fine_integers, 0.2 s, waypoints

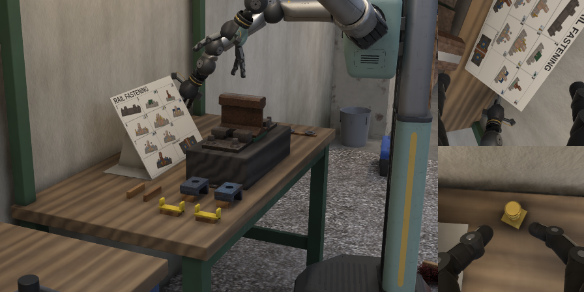R 785 -182 102, 57 -6 -82, -11 -99 -1, 38, tips 0 -29 145, 23 102 129, 0 27 147, -23 103 129. L 551 177 379, 57 -7 -82, 81 23 54, 126, tips 0 75 145, 23 -102 129, 0 -74 147, -23 -103 129. Base. Camera 165 2309 752, 17 -94 -30, -98 -17 0
78508,-18218,10214,29704,-1680,9282,3777,0,-2881,14480,2303,10240,12911,0,2666,14656,-2303,10279,12866,55077,17653,37939,16330,20163,4328,12610,0,7510,14493,2303,-10248,12906,0,-7383,14670,-2303,-10261,12869,0,0,0

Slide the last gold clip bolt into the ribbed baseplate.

79281,-18477,8813,29673,-1806,9258,3790,0,-2882,14478,2303,10286,12857,0,2654,14662,-2303,10286,12858,55067,17643,37938,16330,20162,4328,12610,0,7546,14477,2303,-10254,12898,0,-7417,14657,-2303,-10268,12861,3,4,3
